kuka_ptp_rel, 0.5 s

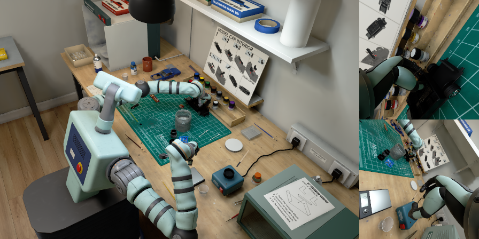R joints 26 83 56 139 138 -113 56, 398 -303 985, 27 -6 -96, 81 55 20, 20, tips 14 17 91, 14 62 91, 5 36 62. L joints 108 33 -69 51 76 -84 63, 792 120 810, 3 25 -97, -100 4 -2, 13, tips 12 -26 104, 20 -51 105, 6 -52 105. Torso joints 74. Base. Camera -122 -918 1889, 44 61 -66, 83 -56 3

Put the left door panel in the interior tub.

R: GRIP(20.5)
L: PTP_REL {A1 0.51, A2 -0.24, A3 0.31, A4 -0.79, A5 0.33, A6 -0.28, A7 -0.60}
L: GRIP(3.7)
L: SET_thumb({thumb_x -0.2, thumb_y -6.8, thumb_z -0.2})
L: SET_index({index_x 0.0, index_y 4.1, index_z 0.0})
L: SET_middle({middle_x 0.0, middle_y 5.7, middle_z 0.1})
